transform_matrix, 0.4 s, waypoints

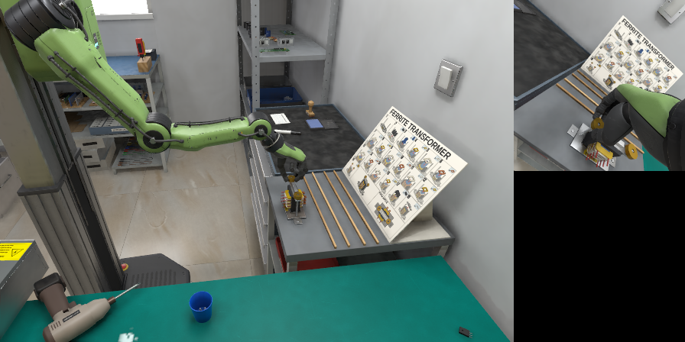R 655 -183 942, 2 -5 -100, 100 1 1, 16, tips 13 30 124, 24 61 125, 5 61 125, -10 42 58. Base. Camera 394 -1006 1519, 15 83 -54, 98 -18 -1
matrix: -0.009 1.000 0.015 0.655 0.998 0.010 -0.054 -0.183 -0.055 0.015 -0.998 0.942; gripper: 0.016; thumb: 0.013 0.030 0.124; index: 0.024 0.061 0.125; middle: 0.005 0.061 0.125; ring: -0.010 0.042 0.058
base: 0.000 0.000 0.000

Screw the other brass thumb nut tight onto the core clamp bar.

matrix: 0.283 0.958 0.049 0.656 0.946 -0.287 0.148 -0.184 0.156 0.005 -0.988 0.942; gripper: 0.001; thumb: 0.020 0.065 0.107; index: 0.021 0.043 0.117; middle: 0.005 0.045 0.117; ring: -0.010 0.043 0.055
